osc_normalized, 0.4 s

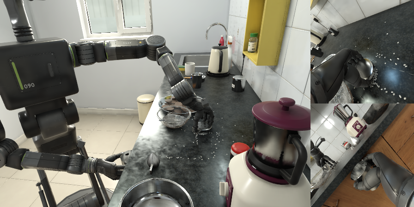R 363 220 854, 3 100 -9, 100 -3 0, 68, tips 16 6 124, 20 88 125, 4 89 125, -12 89 121, -28 89 109. L 457 551 928, 3 1 -100, 0 -100 -1, 72, tips 14 -2 124, 22 -89 125, 4 -89 125, -13 -82 121, -28 -84 109. Camera 980 -40 1410, -76 50 -42, 57 82 -6

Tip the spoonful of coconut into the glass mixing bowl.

[0.002, -0.001, 0.000, 0.000, 0.000, 0.000, -0.10, 0.000, 0.000, 0.000, 0.000, 0.000, 0.000, 0.000, 0.000, 0.000, 0.000, 0.000, 0.000, 0.000, 0.000, 0.000, 0.252, -0.142, -0.001, 0.008, -0.003, -0.264, -0.19, 0.000, 0.000, 0.000, 0.000, 0.000, 0.000, 0.000, 0.000, 0.000, 0.000, 0.000, 0.000, 0.000, 0.000, 0.000]
